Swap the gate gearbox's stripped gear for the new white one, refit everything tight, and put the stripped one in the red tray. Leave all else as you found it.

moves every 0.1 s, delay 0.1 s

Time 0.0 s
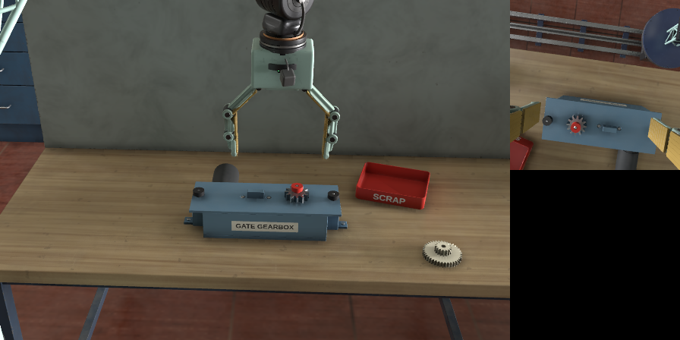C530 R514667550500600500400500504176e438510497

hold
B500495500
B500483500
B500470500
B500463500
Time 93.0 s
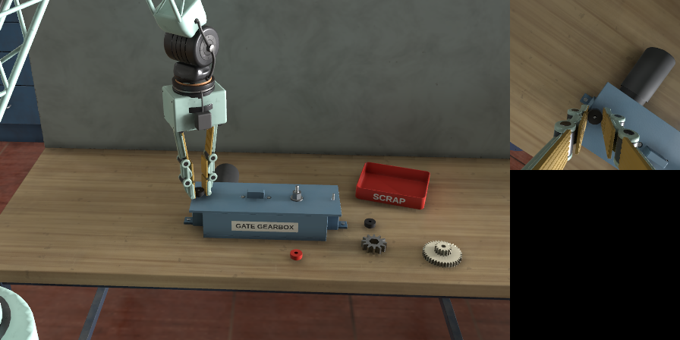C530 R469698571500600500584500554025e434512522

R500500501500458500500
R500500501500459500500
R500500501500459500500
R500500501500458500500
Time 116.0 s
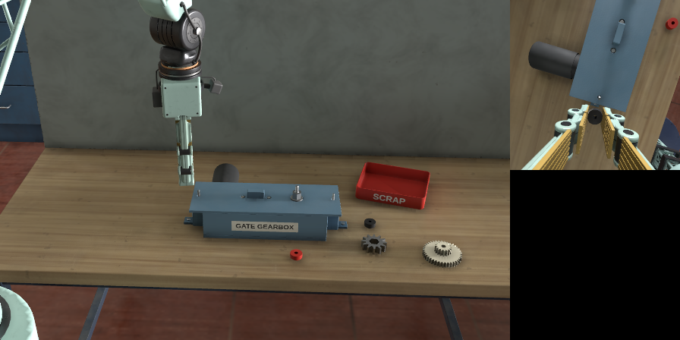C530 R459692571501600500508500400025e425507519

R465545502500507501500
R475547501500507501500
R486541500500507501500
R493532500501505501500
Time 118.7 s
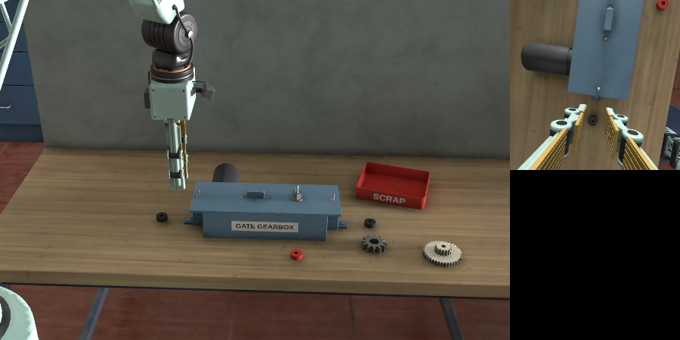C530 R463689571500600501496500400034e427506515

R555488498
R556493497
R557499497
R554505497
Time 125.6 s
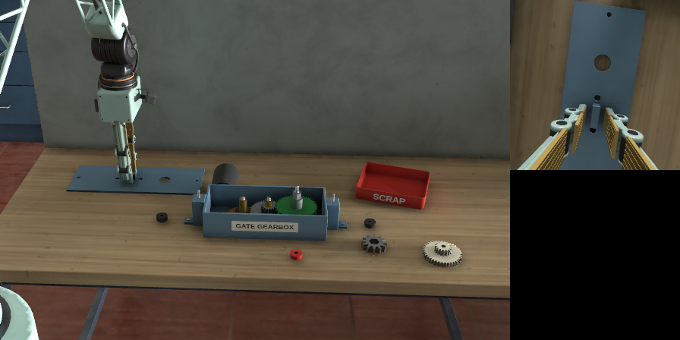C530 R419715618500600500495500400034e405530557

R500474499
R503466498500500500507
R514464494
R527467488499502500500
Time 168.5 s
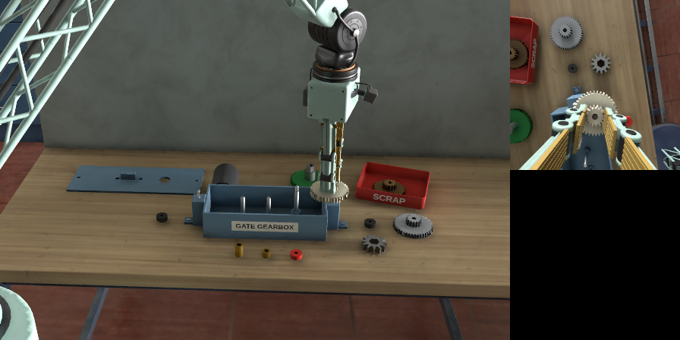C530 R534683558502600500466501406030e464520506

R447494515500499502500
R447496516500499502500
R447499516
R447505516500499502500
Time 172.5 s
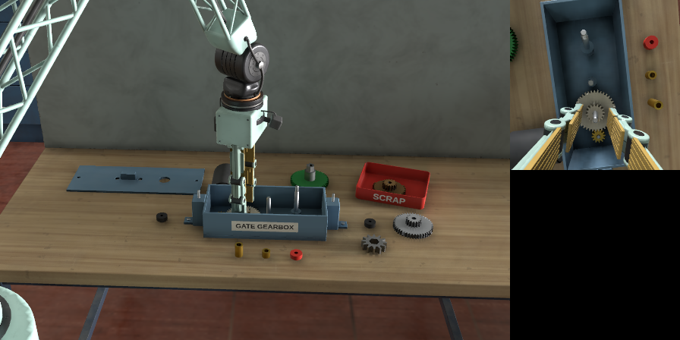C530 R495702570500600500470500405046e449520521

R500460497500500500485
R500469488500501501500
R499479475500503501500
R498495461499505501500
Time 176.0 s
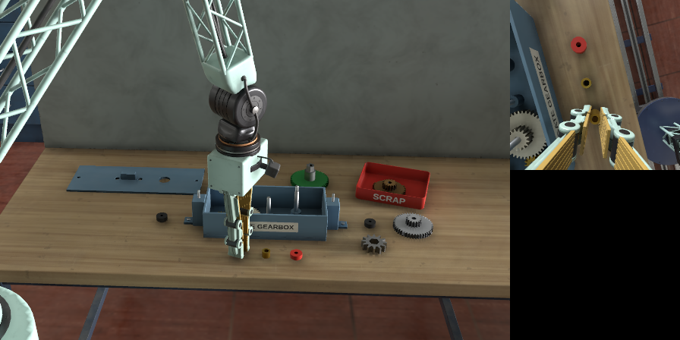C530 R493716538500600500457500410016e460521512

hold
hold
hold
R500494500
R500488500
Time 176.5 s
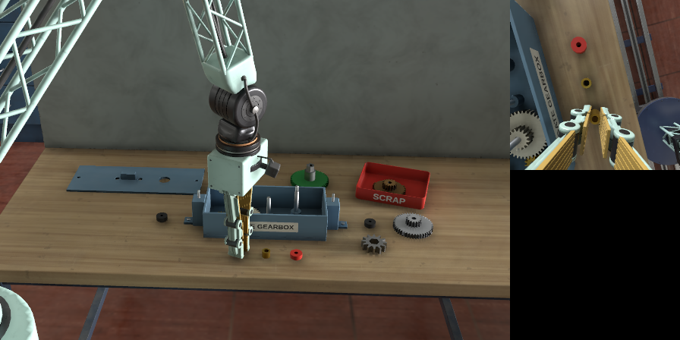C530 R493716538500600500457500410016e460521512

R500478502
R500471506
R500462515
R502459524
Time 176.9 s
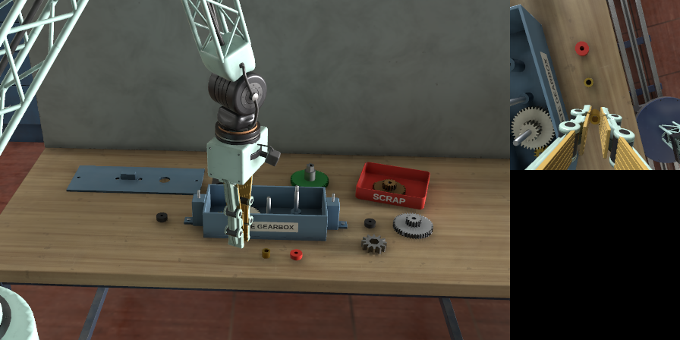C530 R493706540500600500457500410016e452514507

R502462534
R502468540
R503478546
R503487547
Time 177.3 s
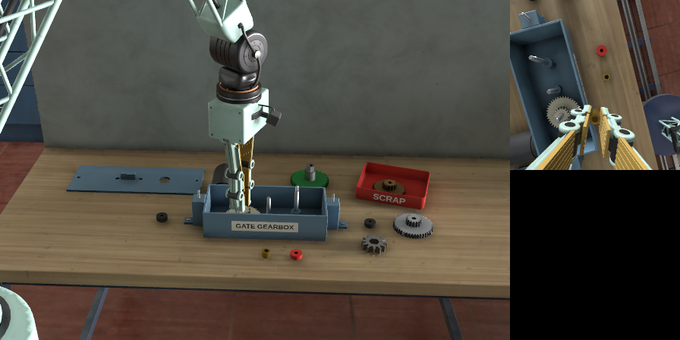C530 R494691554500600499457499410016e444510509

R502504540
R501517528
R501521514
R501516505
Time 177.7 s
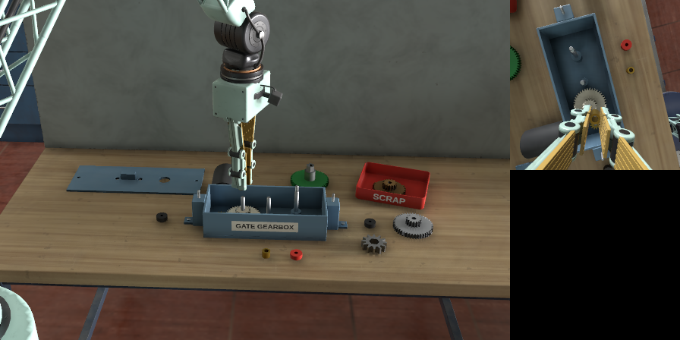C530 R494693569500600498457498410016e446516518

R500509501
hold
hold
hold
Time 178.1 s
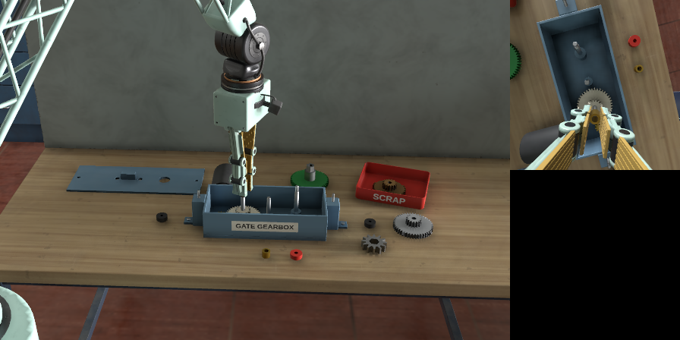C530 R494696570500600500457500410016e447517518

R500503500
R501507500
R501510500
R500513500
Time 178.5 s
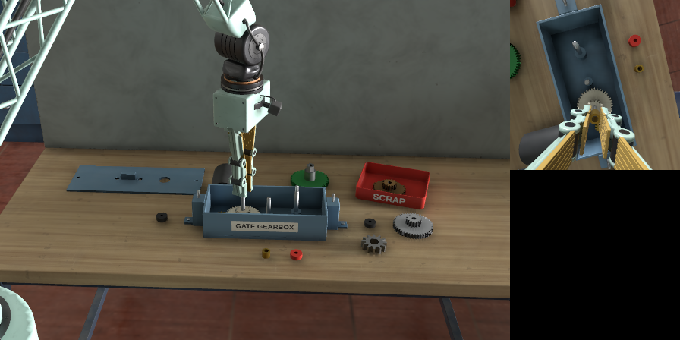C530 R495698570500600500457500410016e448518519

R500517500
R500520500
R500516500
R500510500
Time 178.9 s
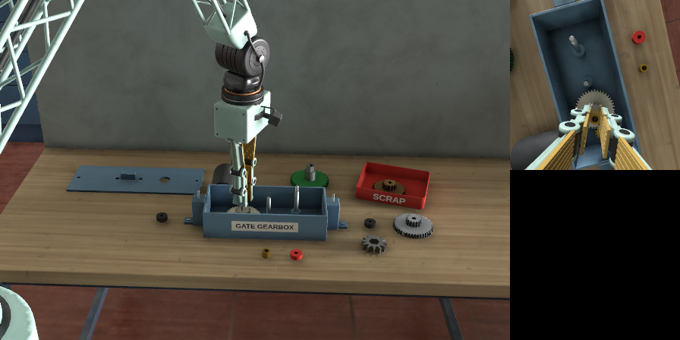C530 R495705569500600500457500410016e451522523

R500505500
hold
hold
R500501500500500500514
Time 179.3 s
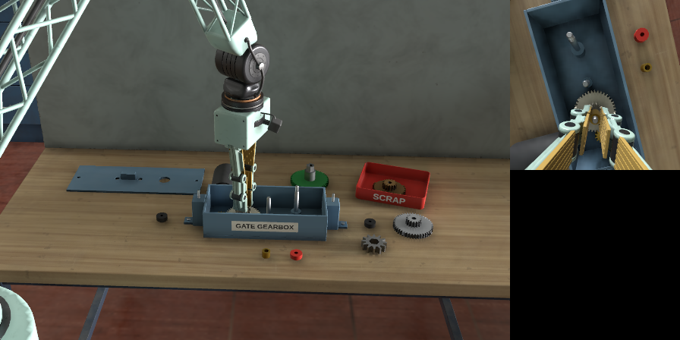C530 R495707569500600500457500410016e452523523

hold
hold
hold
hold
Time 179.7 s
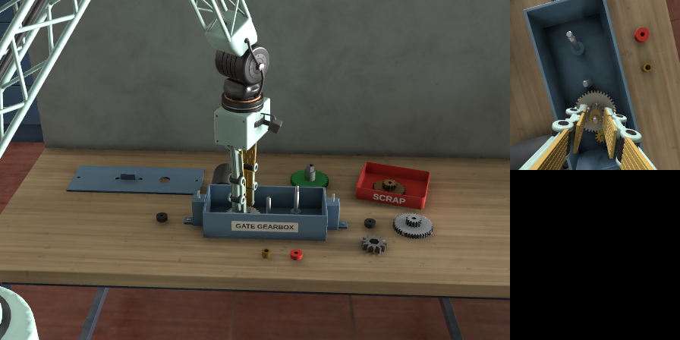C530 R495707570500600500457500410030e452523524

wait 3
R500493500
R500485500
R500472500
R502466500500500500516
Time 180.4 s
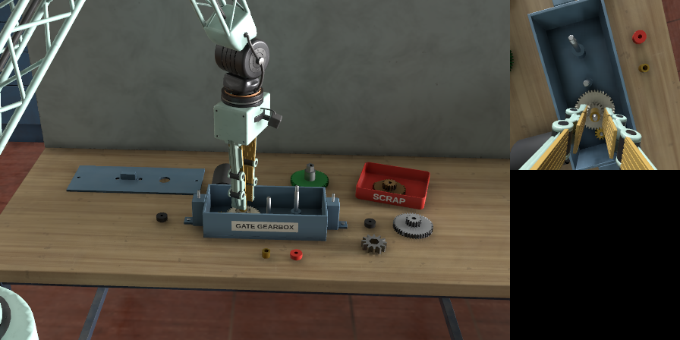C530 R495699570500600500457500410030e449519520

R513466499500499500500
R527472499
R543481499499498501500
R552489498
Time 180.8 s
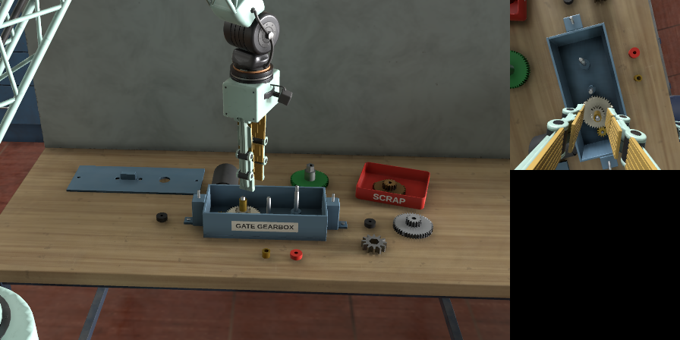C530 R505689569500600500459500409046e449515514

R559495498500498500500
R560498497500498499500
R559501497500498499500
R559504498500498499500
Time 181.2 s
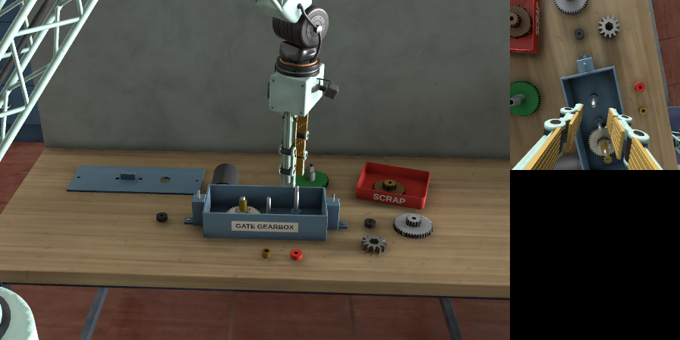C530 R529687568498600500461499408046e462523513

R560505497500498498500
R559507497500498498500
R559509498501498498500
R559511498501498497500
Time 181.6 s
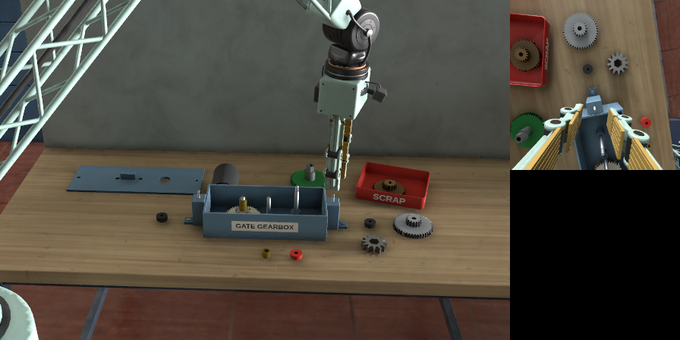C530 R553689567498600500464499407046e477535513

R559513497500497497500
R558515497
R557519498501498498500
R555522498501498498500
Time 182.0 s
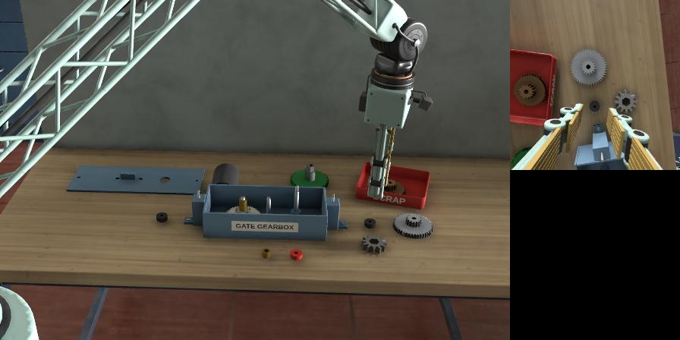C530 R577695566498600499468499405046e492551513

R548528498501498497500
R538532499
R524527499501499497500
R513520500
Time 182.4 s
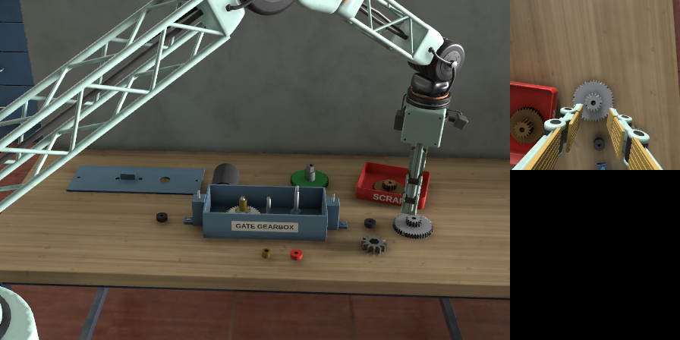C530 R593706565498600500470499405046e503567514

R505511500
hold
hold
hold
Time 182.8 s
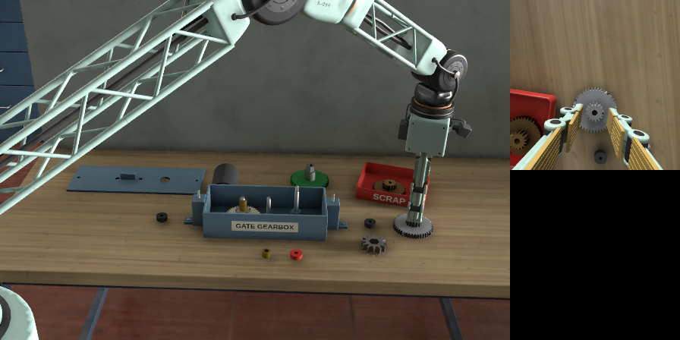C530 R594708565500600500470500405046e504568514

R500503501
R500506501
R500511500
R500512500
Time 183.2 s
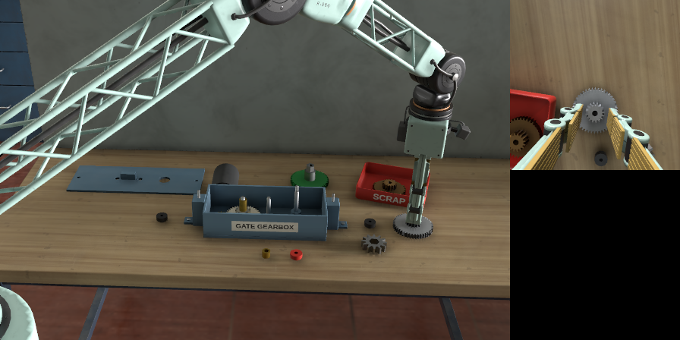C530 R594711565500600500470500405046e504569515

R500511500
R500508500
hold
hold
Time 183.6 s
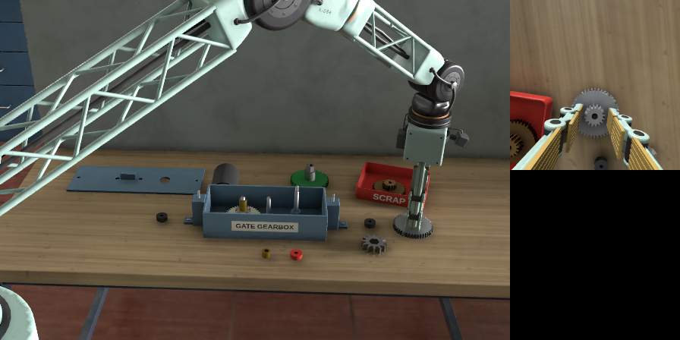C530 R594714565500600500470500405046e505571515

hold
R500500501500500500479
hold
R500500500
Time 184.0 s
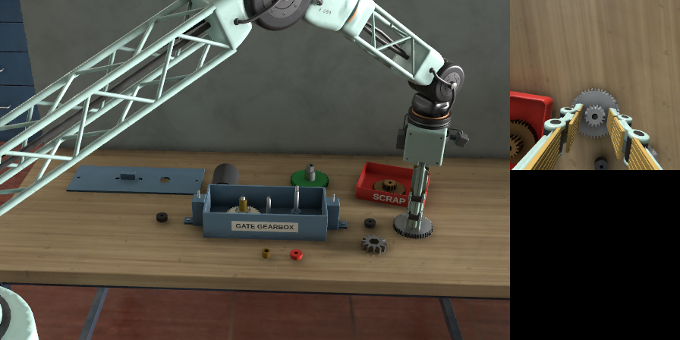C530 R594714565500600500470500405044e505571515

hold
hold
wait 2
R500500500500500500493
R500500500500500500504
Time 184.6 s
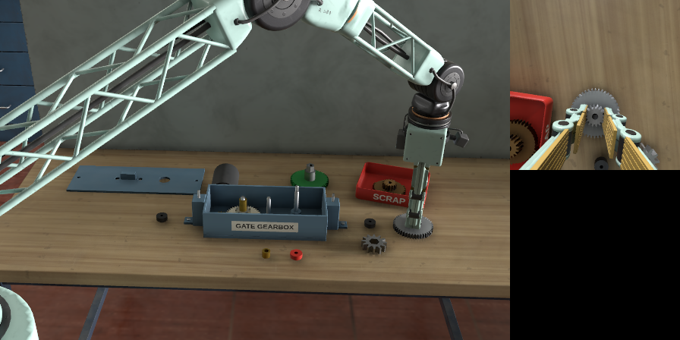C530 R594714565500600500470500405030e505571515

hold
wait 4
R500493500
R498486500
R489474501
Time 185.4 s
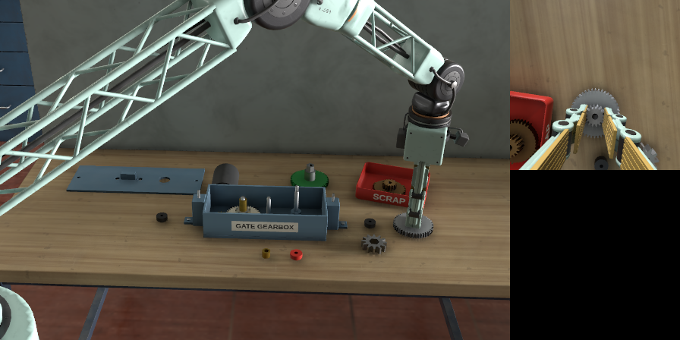C530 R594710565500600500470500405030e504569515

R477468501500501500500
R464465501
R455467502499501501500
R450472502
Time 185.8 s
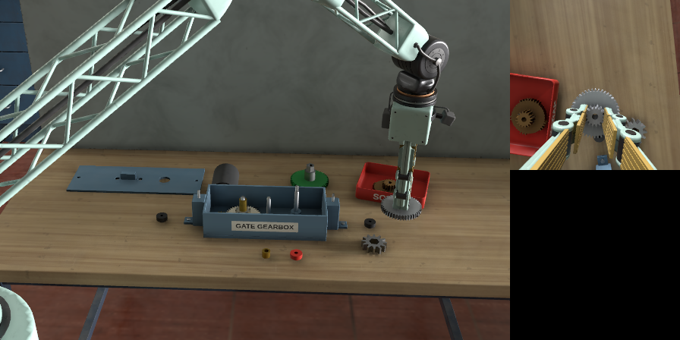C530 R581698566502600501469502405030e493552513

R449474502499501502500
R448477502
R447479502499501503500
R446481502499502503500
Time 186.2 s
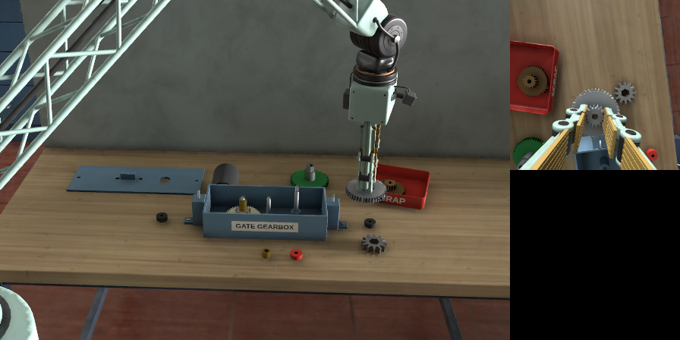C530 R556688567502600501467502406030e478535512

R445483502
R444485502
R444487502499501502500
R444490503
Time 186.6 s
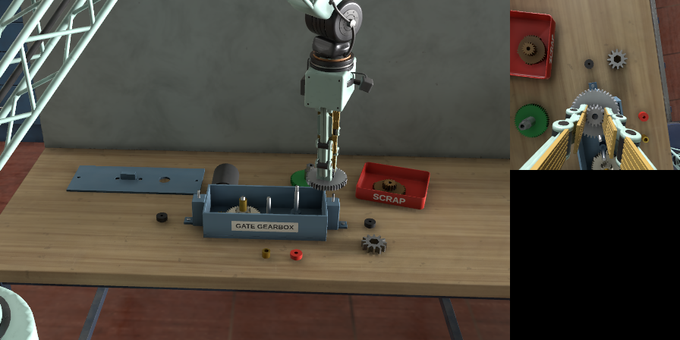C530 R536682568502600501466501406030e462522511

R444495503
R448504502499501503500
R454512501
R469523501
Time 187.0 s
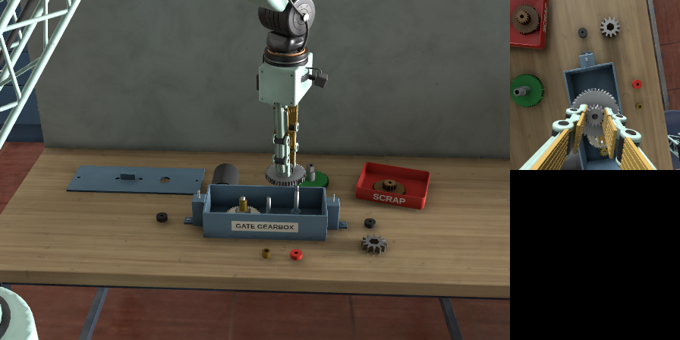C530 R514683568502600500464501407030e451515511

R483530501500501502500
R495528501
R499519500
R500508500
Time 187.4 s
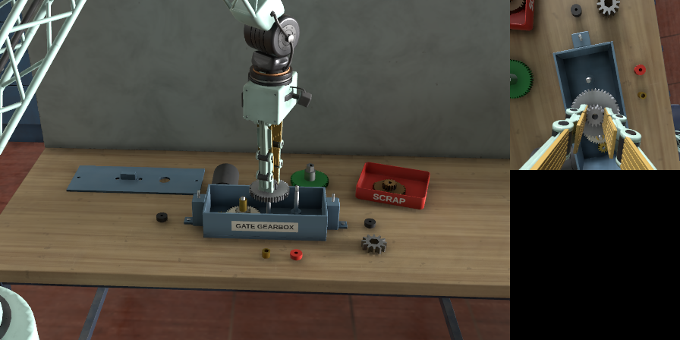C530 R510694569500600500463500407030e454519516

R500503500
hold
hold
R500502500
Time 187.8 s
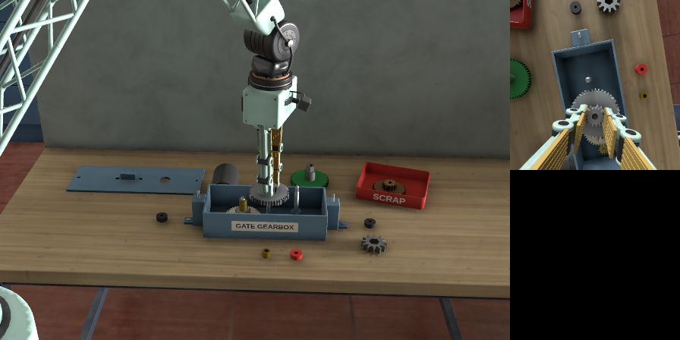C530 R510694569500600500463500407030e454520516

R500505500
R500508500500499500500
R500510500
R500515500
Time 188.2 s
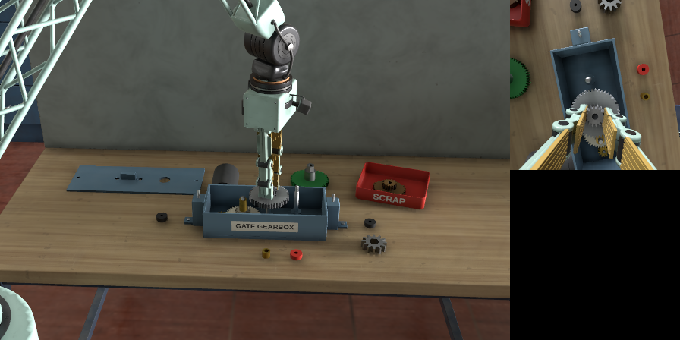C530 R510697569500600500464500407030e455521517

R500521500
R500522500
R500518500
R500513500
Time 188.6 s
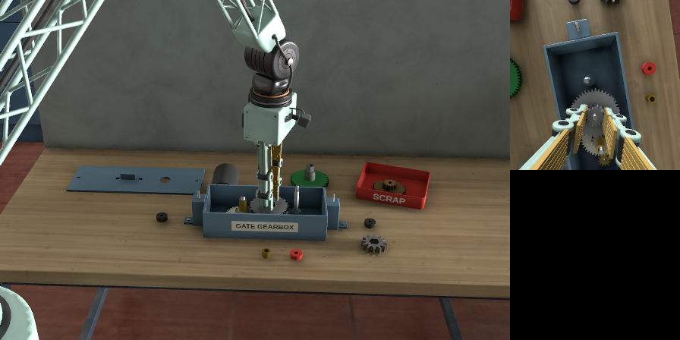C530 R510706569500600500464500407030e459526521

R500509500
R500504500
hold
hold
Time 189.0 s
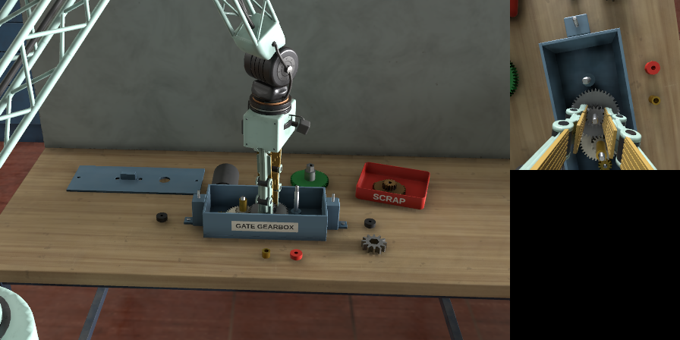C530 R510708569500600500464500407030e460527522

R500502500500500500516
hold
hold
hold
hold
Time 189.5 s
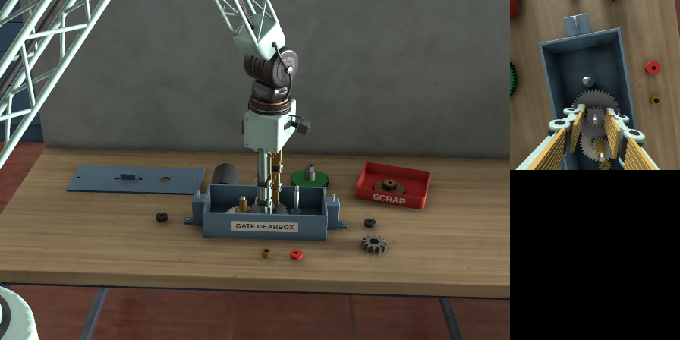C530 R510709569500600500464500407046e460527522

hold
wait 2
R500494500
R500486500
R500474500
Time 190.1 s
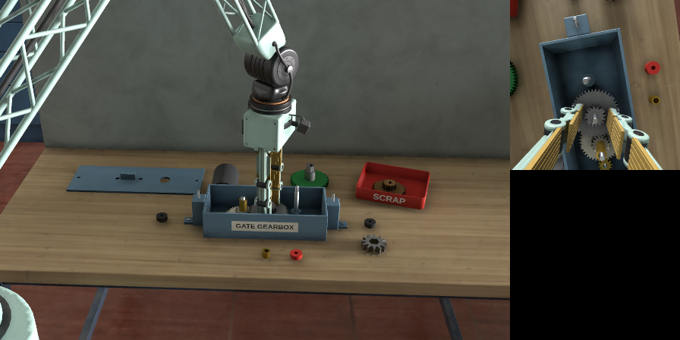C530 R510705569500600500464500407046e459526521

R500466499
R499463497
R499467492499500500485
R499478478499501501500
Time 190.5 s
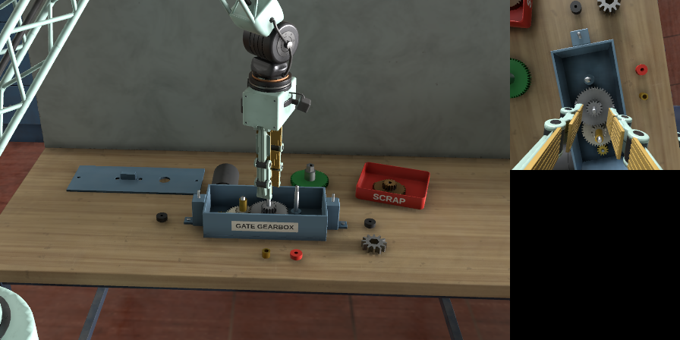C530 R509690567501600500464500407046e452518514

R499489463500502501500
R498501452500502501500
R497512450499503500500
R497525454499503500500
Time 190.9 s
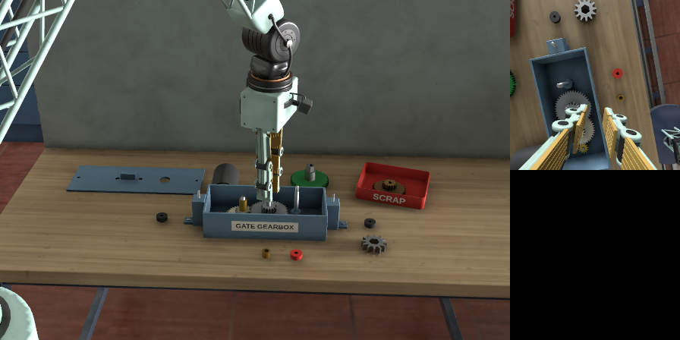C530 R508692547500600501460501408031e452512504

R497534461499503500500
R498540474
R499539487498502500500
R500530496
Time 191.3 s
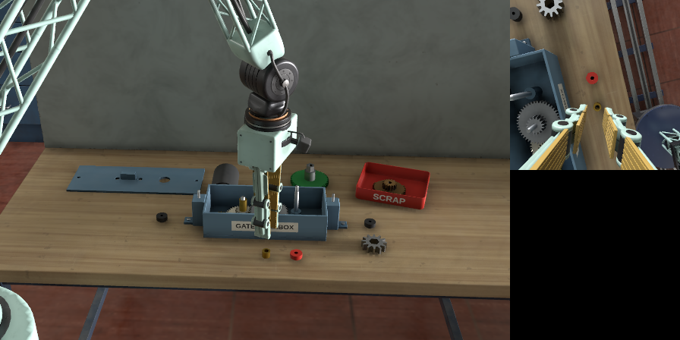C530 R508706538500600501458501409031e461518504

R500519499
R500508500
hold
hold
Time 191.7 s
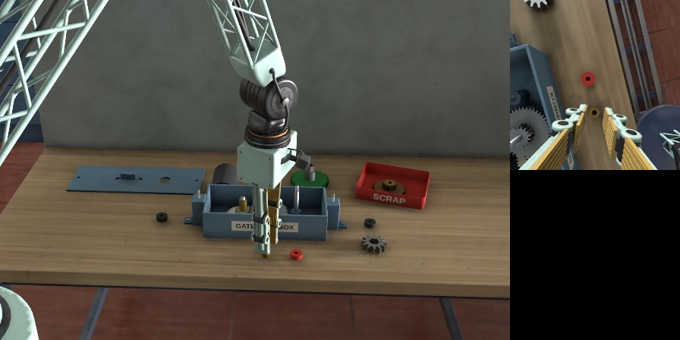C530 R508711538500600500457500409031e464521507

hold
R500504500
R500507500
R500511501
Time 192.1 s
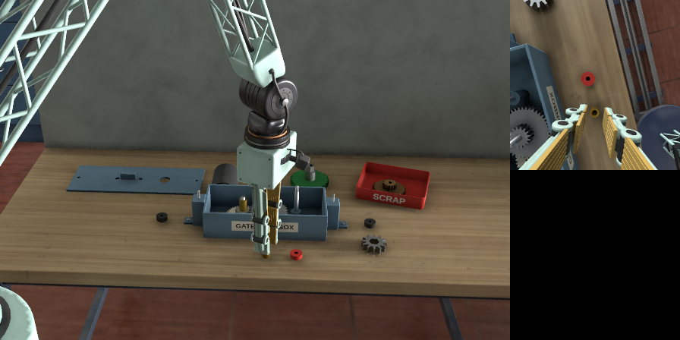C530 R508713538500600500457500410031e465522507

R501511501
R501510500
R500508500
hold
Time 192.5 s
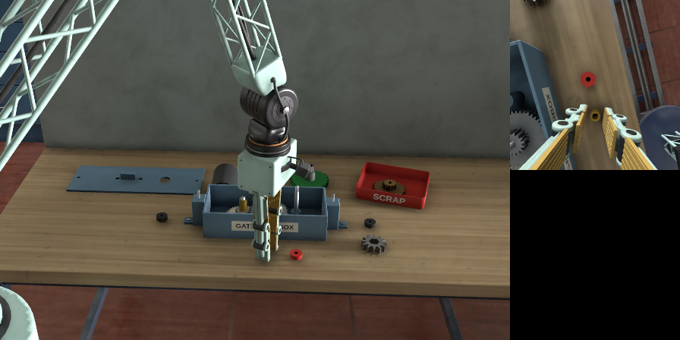C530 R508717538500600500457500410031e468525509

hold
hold
R500500500500500500483
hold
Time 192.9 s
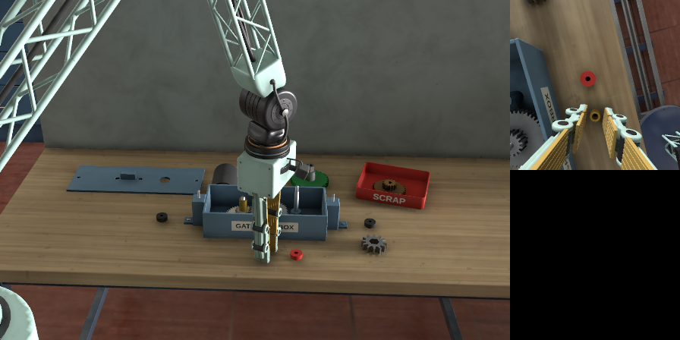C530 R508717538500600500457500410031e468525509

hold
hold
hold
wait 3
R500495500
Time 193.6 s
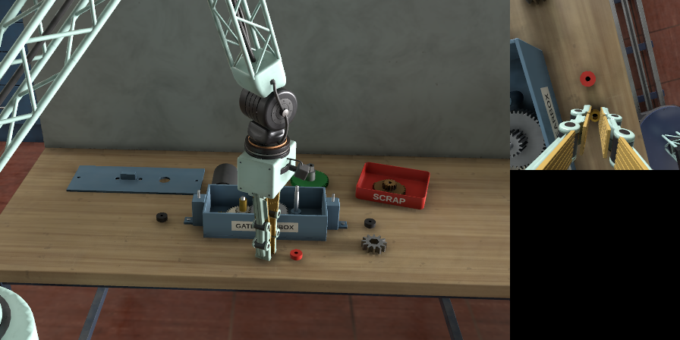C530 R508717538500600500457500410016e468525509

R500489500
R500479501
R501472504
R501463511
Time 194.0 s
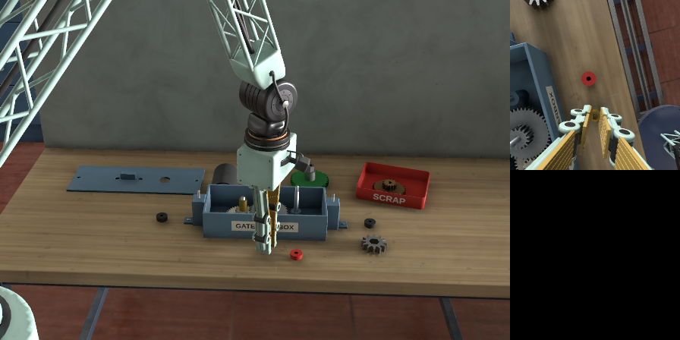C530 R508709538500600500457500410016e463520506

R501459518
R501462529
R502469538
R503482545
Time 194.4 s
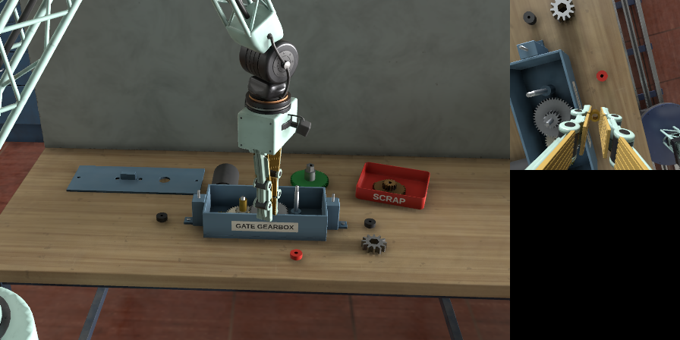C530 R508694549501600500457500410016e454514506

R503492548
R502505543
R501513534
R501515519
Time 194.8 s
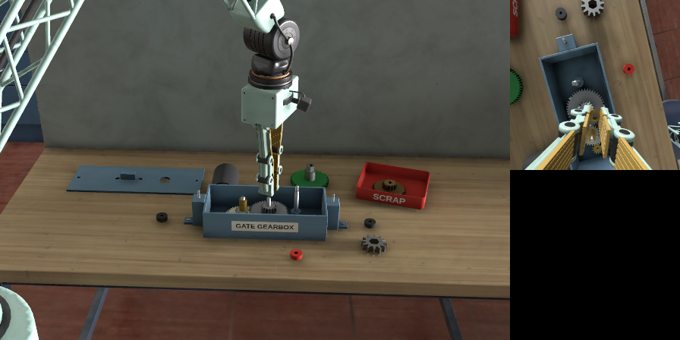C530 R509695568500600498458498409016e454519516

R501513508
R500508501
hold
hold
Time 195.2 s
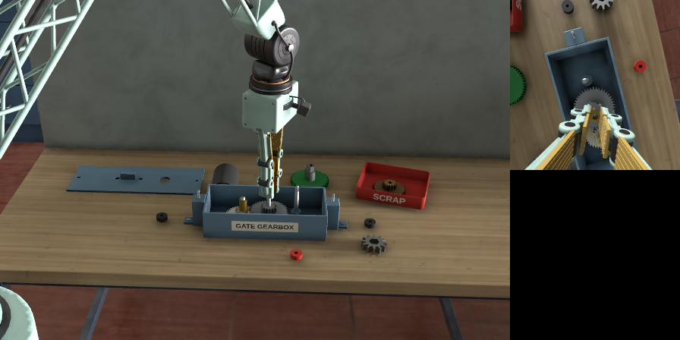C530 R510697569500600499457499410016e455521518

R500500500501500500500
hold
R500500500
hold
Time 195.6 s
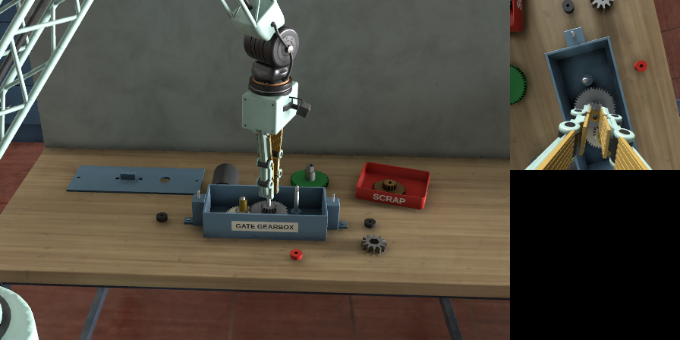C530 R510697569500600500457500409016e455521518

R500502501
R500505501
R500508501
R500509500
R500510500
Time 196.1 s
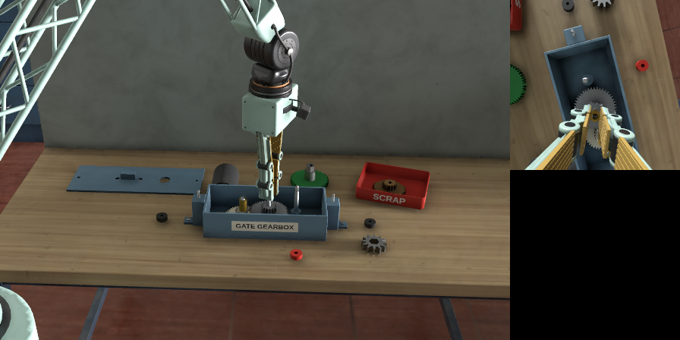C530 R510700569500600500457500410016e457523519

R500511500
R500510500
R500508500
R500504500
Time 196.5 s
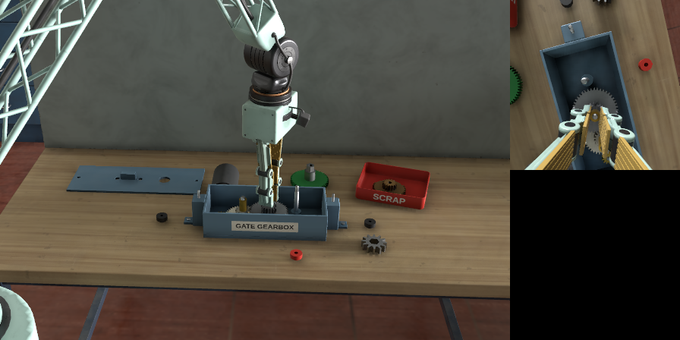C530 R510704569500600500457500410016e458525520

R500502500500500500497
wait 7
R500501500500500500514
hold
hold
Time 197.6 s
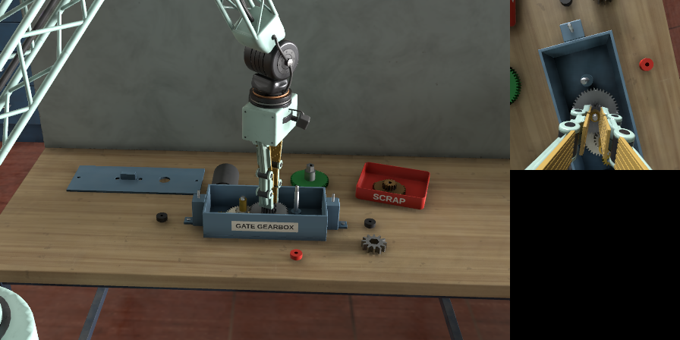C530 R510705569500600500457500410030e458525521

hold
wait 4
R500495500
R500488500
R500476500
